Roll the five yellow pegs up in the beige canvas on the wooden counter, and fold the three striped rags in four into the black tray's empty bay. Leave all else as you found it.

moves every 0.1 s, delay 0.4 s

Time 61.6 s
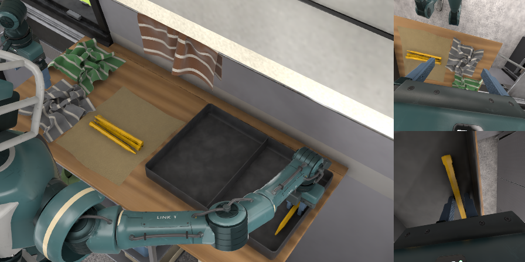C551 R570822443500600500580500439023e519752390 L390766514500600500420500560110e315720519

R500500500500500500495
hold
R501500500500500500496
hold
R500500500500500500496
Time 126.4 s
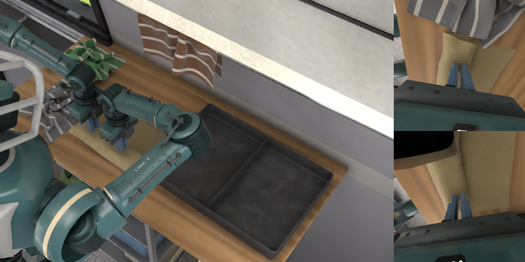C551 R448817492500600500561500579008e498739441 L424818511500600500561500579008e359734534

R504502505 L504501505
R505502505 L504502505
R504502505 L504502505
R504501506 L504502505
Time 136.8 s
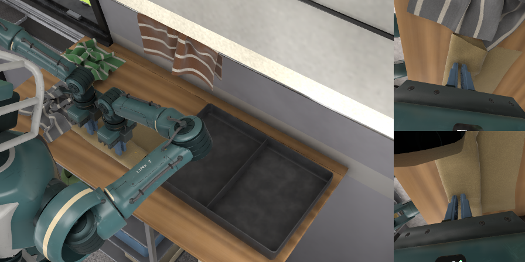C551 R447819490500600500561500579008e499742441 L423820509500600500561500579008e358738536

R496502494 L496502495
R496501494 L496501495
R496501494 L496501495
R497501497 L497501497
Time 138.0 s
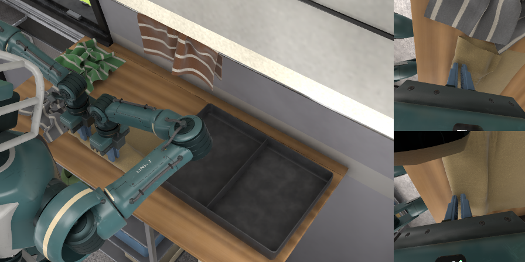C551 R442819484500600500561500579008e499741441 L419820504501600500561500579008e356737536

R500477501e500477500 L500477500e501477500
R500482500e499481501 L500482500e502480500
R500490500e499489501 L500490500
hold
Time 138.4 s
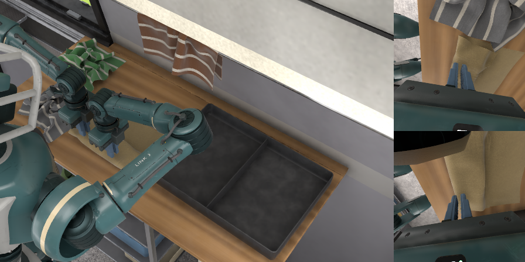C551 R442812484500600500561500579008e499734441 L419813504500600499561500579008e357730536

hold
hold
hold
R500500500500500500519 L500500500500500500519
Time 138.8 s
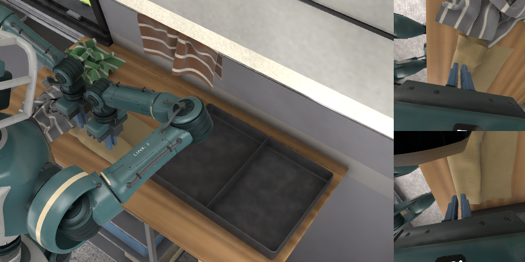C551 R442805484500600500561500579008e499726441 L419806504500600500561500579008e357722536

R502502502 L501502501
R503505504500500500540 L502505503501500500539
R504507505500500500540 L503507504
R504508506500500500540 L504507504500500500540
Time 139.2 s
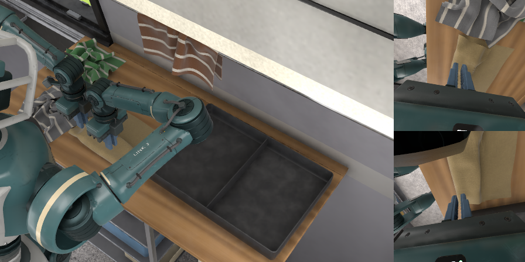C551 R442805484500600500561500579008e499726441 L419805504500600499561500579009e357722536

R504509505500500500540 L504508504500500500540
R504510504500500500540 L503509503500500500540
R503510504500500500540 L502510503500499500535
R502511503500500500540 L502510503500499500534
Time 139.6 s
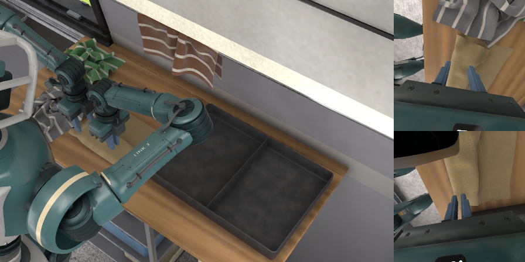C551 R444807486500600500561500579013e499727442 L420808505500600500561500579045e358723536

R501511502501500500540 L501511502
R501510502501500500540 L501511501500500500523
R501509501500500500540 L501509501
R501508500500500499537 L501508501
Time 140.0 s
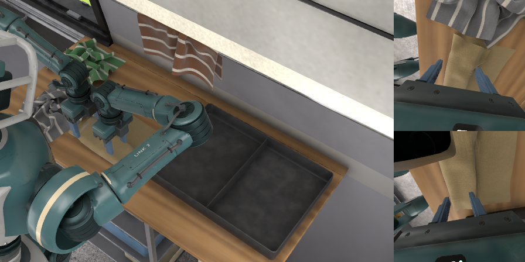C551 R445811488500600499561501579049e499730442 L421812507500600500560500580081e359725536

R500505500
R500501500500500500500
hold
L500500500
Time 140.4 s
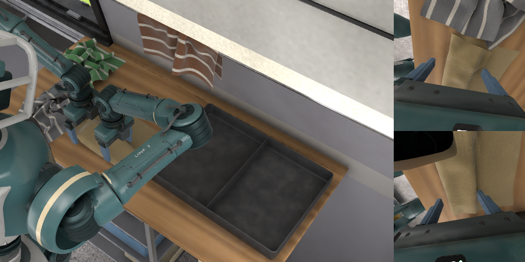C551 R446815489500600500561500579081e499733443 L422816507500600500560500580109e361728537

R500500500
R500503500 L500503500
R500506500 L500506500
R500509501 L500509501
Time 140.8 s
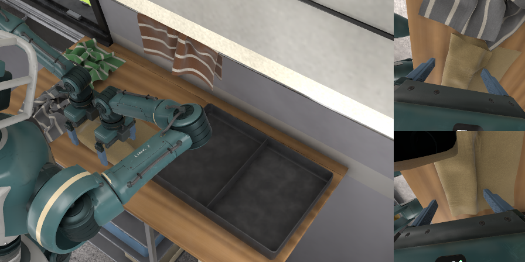C551 R446816489500600500561500579109e499734443 L422817507500600500560500580109e361729537

R500511500 L500510501
R500510500 L500510500
R500507500 L501507500
L501504500
R500501500
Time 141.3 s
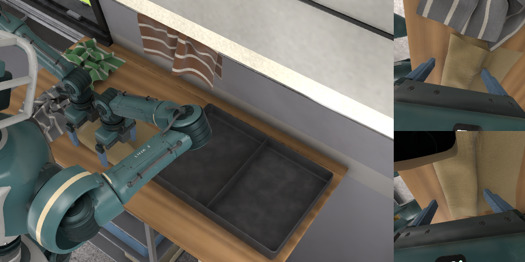C551 R446818489500600500561500579109e499735444 L422819507500600500560500580109e361730537

hold
hold
R499500499500500500495 L499500499500500500494
R498500498500500500488e500496500 L498500497500500500488
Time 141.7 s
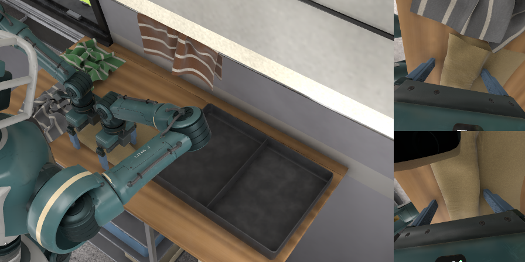C551 R446822489500600500561500579109e498737444 L422822507500600500560500580109e362732537

R498500497 L497500497
R498500497500500500494 L497500497500500500493
R497500497 L498500497
R497500497500500500493 L498500497500501500494
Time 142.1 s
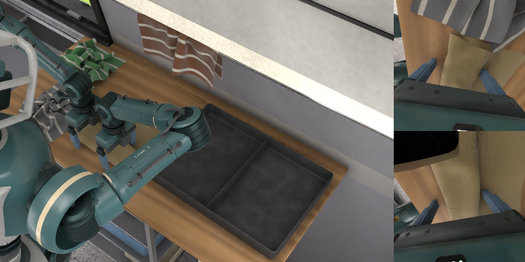C551 R446822488500600500561500579100e498737444 L422822507500600500560500580099e362732537

R498500497 L498500497
R498500497500500500493 L497500497500500500493
R498500497 L498500497e502496499
R498500497500500500494 L498500497500500500494
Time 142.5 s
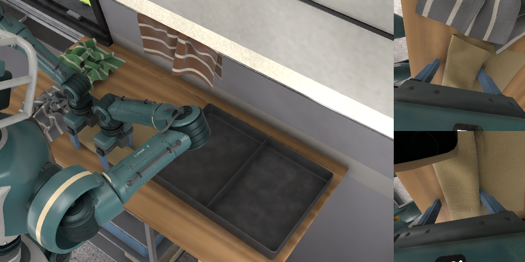C551 R444822487500600500561500579087e498736445 L421822506500600500560500580086e362732537

R498500496 L497500497
R497500496500500500490 L498500497500500500490
R497500497500500500490 L498500497500499500490
R498500498500500500494 L498500497500500500493
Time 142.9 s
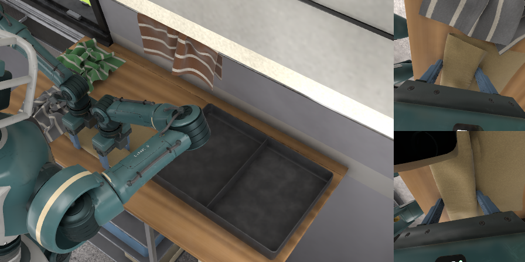C551 R444822486500600500561500579077e498736445 L420822505500600500561500580077e362731537

R498500497 L498500497
R498500496499500500492 L498500497500500500492
R498500497 L498500497
R498500498500500500494 L497500497500500500494
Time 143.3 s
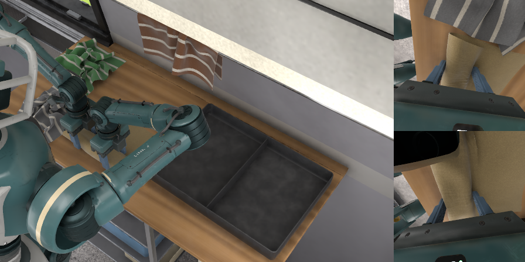C551 R443822484500600500561499579060e498736445 L419822503500600500560500580058e362731537

R497500497 L497500497
R497500497500500500493 L498500498500499500492
R498500497 L498500498
R498500497 L498500497
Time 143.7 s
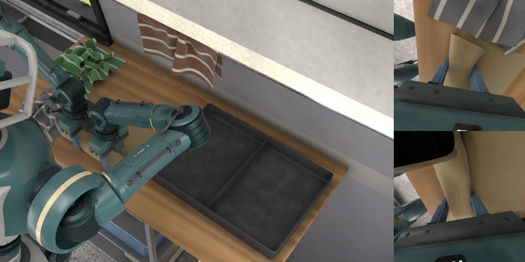C551 R442822483500600500561500579045e498736445 L418822502500600500561500579046e362731537

hold
hold
hold
R500500499500500500495 L500500500500500500495
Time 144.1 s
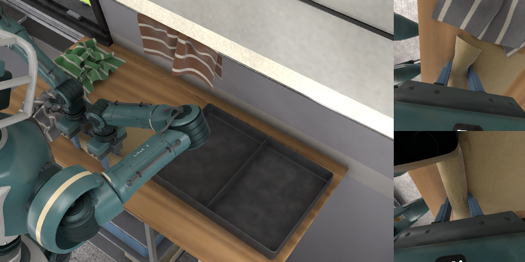C551 R441822482500600500561500579036e498736445 L417822501500600500560500580036e362731537

R499500499 L499500499
R499500499
R500500500500500500495 L500500500500501500495
R500500500
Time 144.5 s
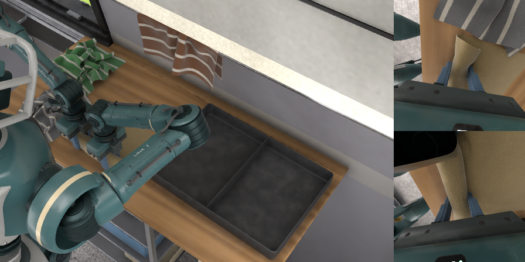C551 R440822482500600500561500579036e498736445 L416822500500600500560500580036e362731537

hold
hold
R500501499500500501495 L500501501500499500495
hold
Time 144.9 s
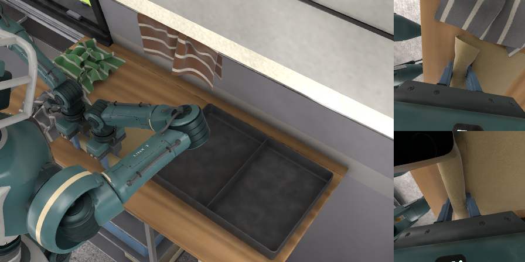C551 R440821481501600500561500579030e498736445 L416822500500600500561500579029e362731537

hold
hold
R500500499496499502500 L500499500496500503500
R500498499492499505500 L500498500493500506500
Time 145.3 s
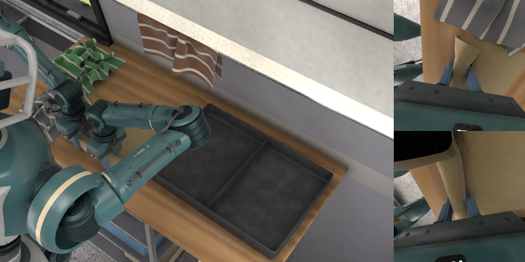C551 R440821481500600501561500579030e498736445 L416822500500600500561500579029e362731537

R500497500490500507500 L500497501491499507500
R500497500490500508500 L500496501490499507500
R500497499490500508500 L500496501490500508500
R500496499489500508500 L500496501489500509500
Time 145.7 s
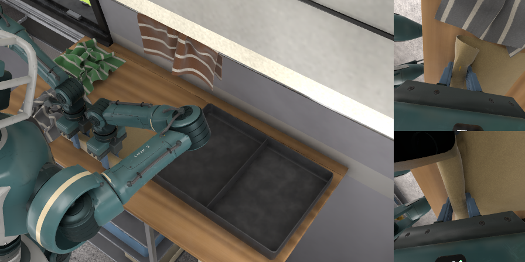C551 R440821481499600499561502579029e498736444 L416822500498600498561503579029e361731537

R501496500488499509500 L500496500488500509500
R501497501488499509500 L500497500488500509500
R500497500488500509500 L500497501488500509495
R500497500487500510500 L500496501488500510500e512507498
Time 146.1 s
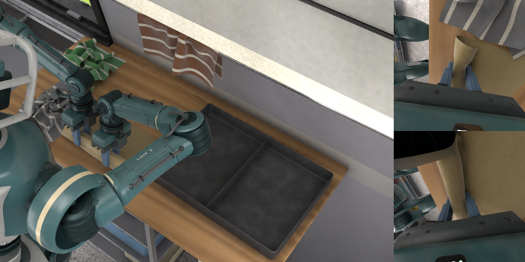C551 R440820481486597482560523577029e499740443 L416820500486597481559524577027e362733537

R501497501487500510495 L501496500487500510500
R501497501488500509500 L501497500488500509500
R500499500493500505500e496504503 L500499500493500505500
hold
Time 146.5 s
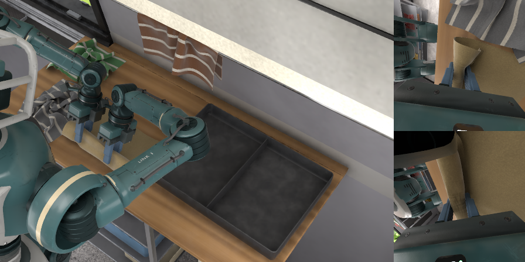C551 R440818481472589464554545571025e499746444 L416819500472589464554546571022e365738537

hold
R500500500500500500500 L500500500500500500500
hold
hold
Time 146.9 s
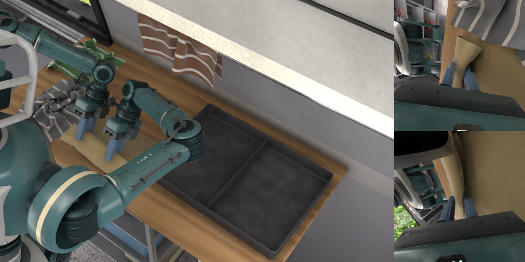C551 R440817482463580452548560563022e497751446 L416817501463580452549560563022e369742536

hold
hold
hold
hold
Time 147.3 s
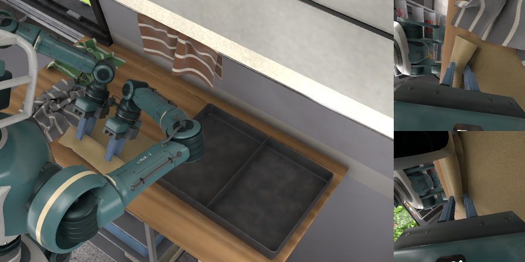C551 R440817482463580452548560563022e496750446 L416817501463580452549560563022e369742536

hold
hold
hold
hold
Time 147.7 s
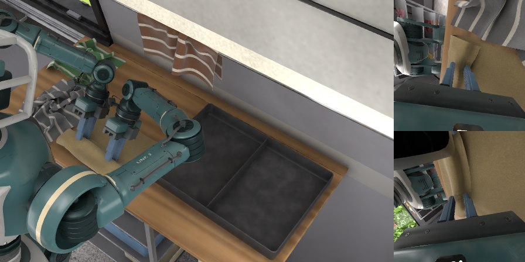C551 R440817482463580452548560563022e496750446 L416817501464580452549560563022e369742536

hold
hold
R502497503502500498500 L502497503502500498500
R505493506505500496503 L505493506505500496500
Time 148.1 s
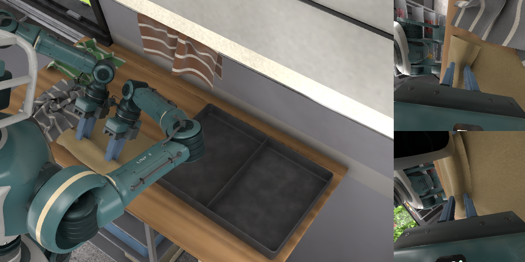C551 R440817482463580452548560563022e496750446 L416817501464580452549560563022e369742536

R506491508506500495500 L506492508506500496500
R507493508506500495500 L506493508507500495500
R507496510507500495500 L507495509507500495500
R507498510508500495497 L507497510507500495500
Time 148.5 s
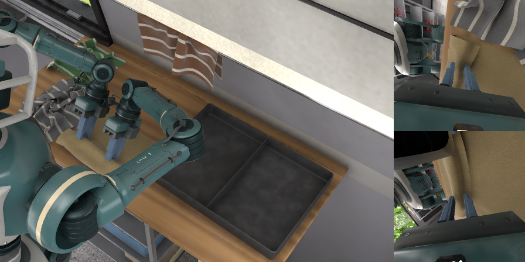C551 R441816483465582454550558565022e496750446 L417817501465582454550558565022e369741536

R507499510508500494500 L508500510508500494500
R508500510508500494497 L508501510508500493497
R508501510508500494500 L508501510508500494500
R509502511508500493500 L508501511509500494500e499490499
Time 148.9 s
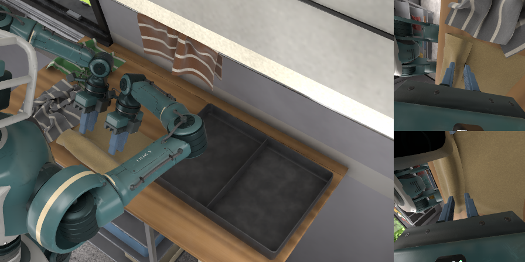C551 R444813486471588463554547570025e497745446 L420814505471588463554547570022e367737537

R509501511509500493500e499489501 L508501510509500493500
R508501510509500493496 L508500511509500493496
R508500511509500494500 L508501511508500493500
R508501511509500494500 L508501511508500494500
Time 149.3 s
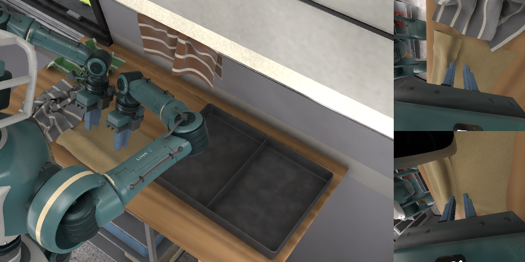C551 R448814491480594474557533575019e498742445 L424814510480594474557533575019e366735537

R508501511508500494500 L508501511509500494500
R508501510508500494495 L508501510509500494495
R508504510508500494500 L508503510508500494500
R508506510508500494500 L508506510507500494500
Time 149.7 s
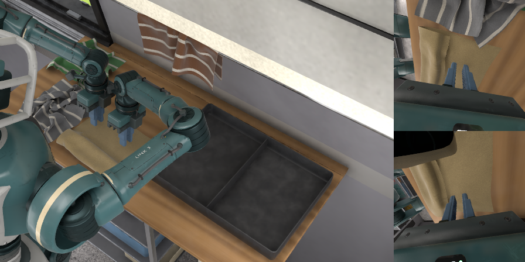C551 R451814496490599487560517578015e498738445 L427815514490599486560517578015e365731536

R506508510507500494500 L507509510507500494500
R506510509506500495500 L506511509507500495500
R505513506505500496500e497500503 L505512506505500496500
R504514504503500498503 L504513504503500498503
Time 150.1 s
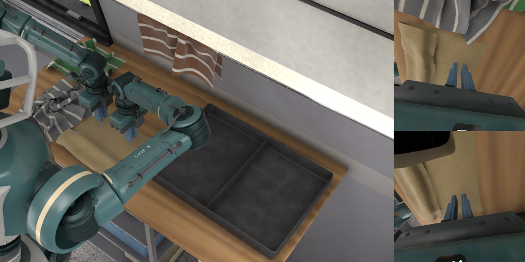C551 R455815500499600499561501579010e498736444 L431816519499600499561501579010e365730536

R501509502502500499500 L501509502e505501499
R500503501501500500496
L500500500500500500496
hold
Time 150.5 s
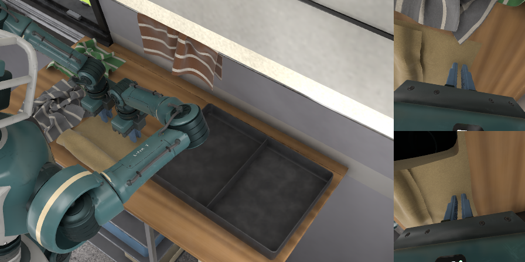C551 R457820503506600507561491579011e497736446 L433821522506600508560490579010e365731536

hold
hold
hold
hold
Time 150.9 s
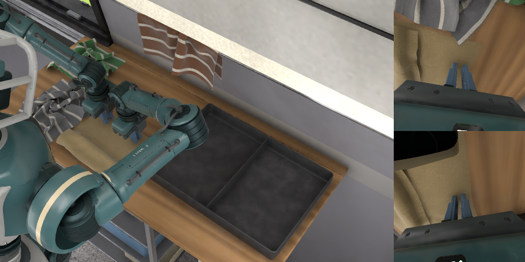C551 R457822504506599509561490579009e497737446 L433822523506599508560490579009e367731536

R500501500 L500501500
R500502500 L500502500
R500503500 L500502500
R500503500 L501502501
R500502500 L501502501
R501503500 L500502500
L500502500
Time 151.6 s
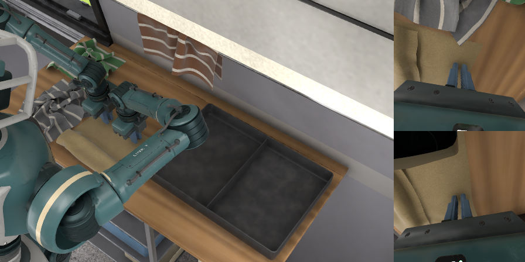C551 R457822504506599508561490579009e497737446 L433823523506599508560490579009e367732536

L500502500
hold
hold
hold
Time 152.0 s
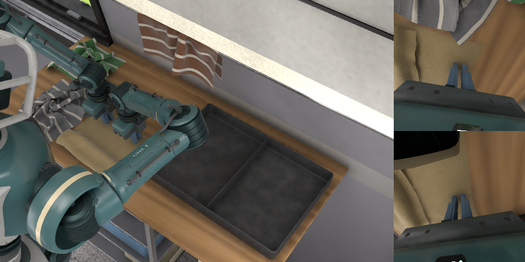C551 R457823504506599509561490579009e497737446 L433824523506599508560490579008e367732536

R500502500
R501502502 L501502502
R503502504 L503502504
R505502505 L504502505
R505502506 L504502506
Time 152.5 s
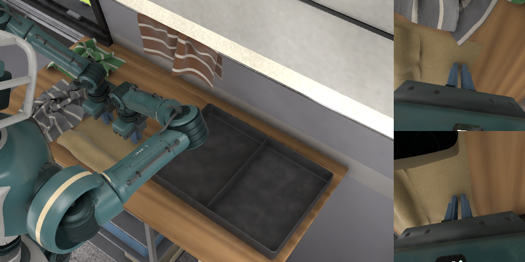C551 R457823504506599508561490579009e497737446 L433824523506599508560490579008e367732536

R505502506 L505502507
R505502506 L505501507
R505502506 L504501507
R505501506 L504502506
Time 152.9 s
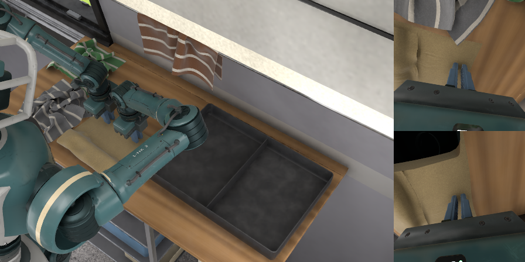C551 R458822505506599508561490579009e497738446 L434824524506599508561490579009e368733536

R505501506 L505502506
R505501507 L505502506
R505502507 L504501506
R505502506 L504501507
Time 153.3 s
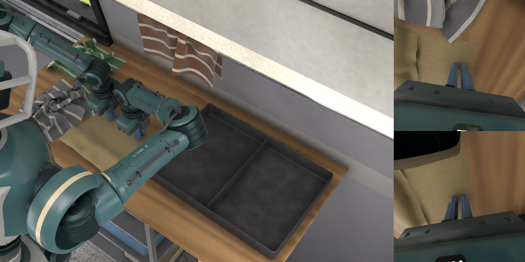C551 R460822507506599508561490579009e496739447 L436824526506599508560490579009e368733536

R505501506 L505502507
R505501506 L505501506
R504502506 L504501506
R504502506500500499500 L504502506
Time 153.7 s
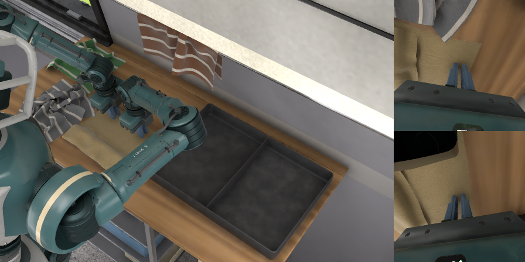C551 R462822510506599508561490579009e496739447 L438824529506599508560490579009e369734536

R505502506 L505501506
R505501506 L505501506
R505502506 L505501507
R505501506 L504502506
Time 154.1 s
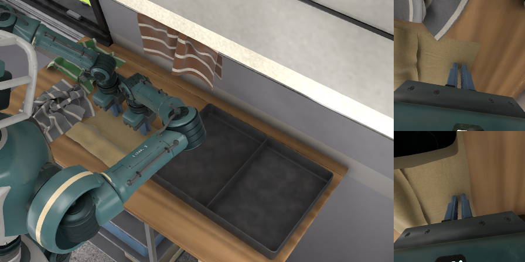C551 R464822512506599508561490579009e496740448 L440824531506599508560490579009e370735536

R505501506 L504502506
R505502506 L504502506
R505502506 L505501506
R504501506 L505501506
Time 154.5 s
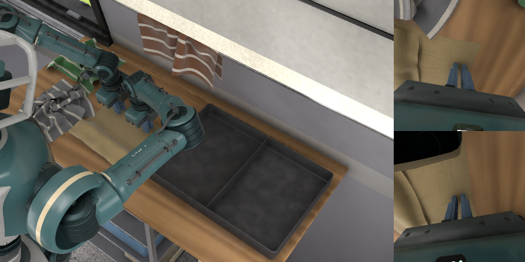C551 R466822515506599508561490579009e495741449 L442824534506599508560490579009e372736535

R504502506 L505502506
R504502506 L504502506
R504502505 L503502505
hold
